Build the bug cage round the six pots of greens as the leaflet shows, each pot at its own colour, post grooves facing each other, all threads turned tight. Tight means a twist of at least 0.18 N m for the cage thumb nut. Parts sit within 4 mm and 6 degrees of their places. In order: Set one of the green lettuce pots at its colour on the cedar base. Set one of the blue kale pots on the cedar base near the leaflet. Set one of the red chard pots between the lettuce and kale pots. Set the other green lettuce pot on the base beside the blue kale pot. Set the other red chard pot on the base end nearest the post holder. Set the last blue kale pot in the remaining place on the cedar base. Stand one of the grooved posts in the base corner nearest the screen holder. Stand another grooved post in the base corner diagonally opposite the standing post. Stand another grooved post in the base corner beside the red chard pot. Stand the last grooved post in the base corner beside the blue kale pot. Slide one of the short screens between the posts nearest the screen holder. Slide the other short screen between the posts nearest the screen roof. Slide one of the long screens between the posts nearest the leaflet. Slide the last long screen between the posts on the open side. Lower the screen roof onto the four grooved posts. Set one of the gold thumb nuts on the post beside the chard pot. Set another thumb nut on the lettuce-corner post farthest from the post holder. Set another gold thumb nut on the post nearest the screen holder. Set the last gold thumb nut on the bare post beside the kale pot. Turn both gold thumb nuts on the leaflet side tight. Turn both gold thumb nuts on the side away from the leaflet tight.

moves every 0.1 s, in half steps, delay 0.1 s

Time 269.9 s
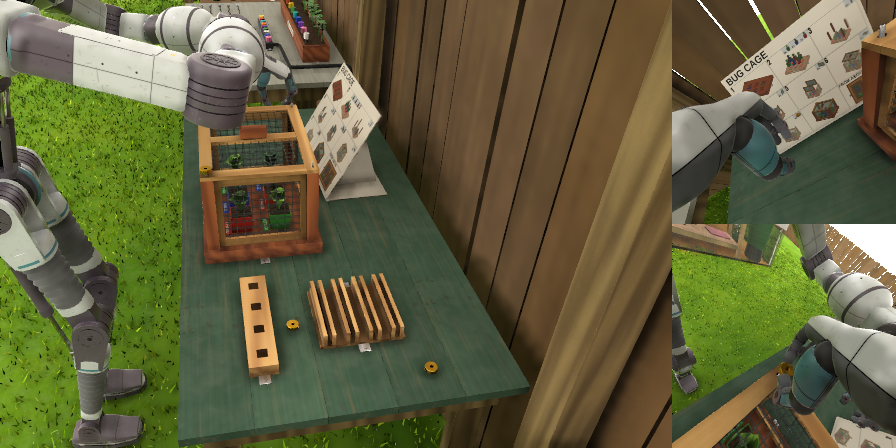C535 R417665629498600501434498575011t525535633i527578635m509555581e454601500 L462688689500600500402500480034t521469653i534415655m509415655e326640719

R498516499
R500514500
R500512500
R500510500
R500508500
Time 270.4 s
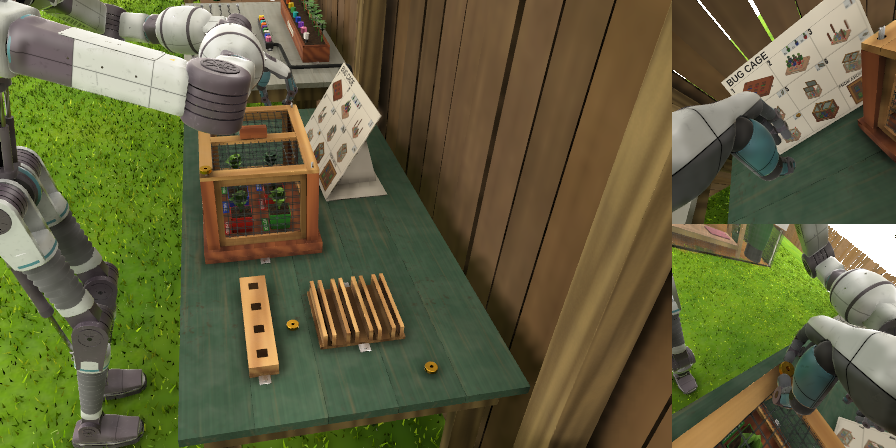C535 R417668629498600501434498575011t525535633i527578635m509555581e453603500 L462688689501600500402501480034t521469653i534415655m509415655e326640719

hold
hold
R500494500e502488501
R500478500
R500470500
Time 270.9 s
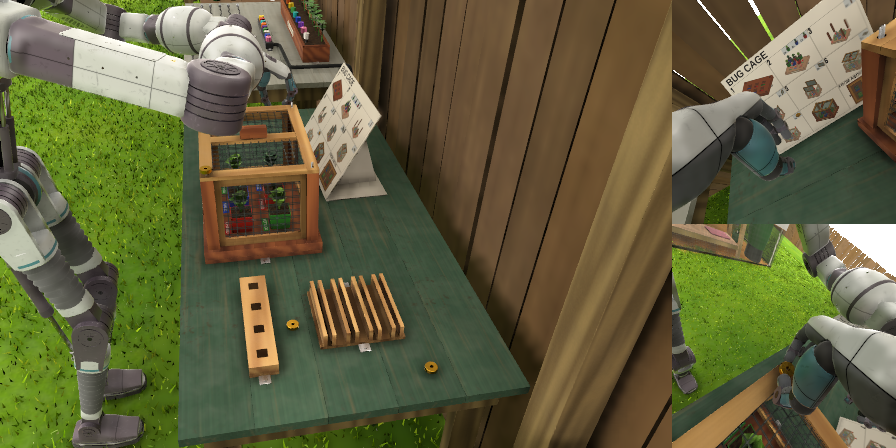C535 R417669629498600501434498575011t525535633i527578635m509555581e453603500 L462688689500600500402500480034t521469653i534415655m509415655e326640719

R498476499
R500486500
hold
hold
hold
